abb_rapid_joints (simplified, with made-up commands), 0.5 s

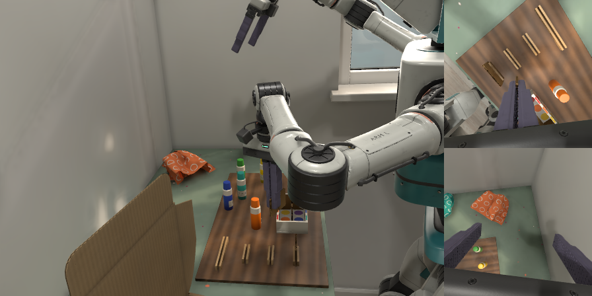R joints 118 26 -83 60 -94 95 -146, 641 -210 441, 50 0 -87, 0 -100 0, 128. L joints 80 58 -73 120 -90 100 -42, 387 249 142, -1 0 -100, 98 -21 -1, 3. Torso joints 351. Base. Camera 95 1050 631, 43 -82 -37, -90 -44 -7
T_ROB_R: MoveAbsJ [118.4,26.3,-82.7,60.4,-94.3,95.2,-146.1], v10, fine, tool0;
T_ROB_R: g_MoveTo 128.0;
T_ROB_L: MoveAbsJ [79.6,58.4,-72.9,119.6,-90.1,100.3,-41.9], v10, fine, tool0;
T_ROB_L: g_MoveTo 2.9;
Set_torso [351.5];
Set_base [0.0,0.0,0.0];

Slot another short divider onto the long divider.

T_ROB_L: MoveAbsJ [81.2,42.4,-73.6,115.2,-91.0,102.3,-64.0], v200, fine, tool0;
T_ROB_L: g_MoveTo 0.0;
Set_base [-0.3,0.0,0.0];
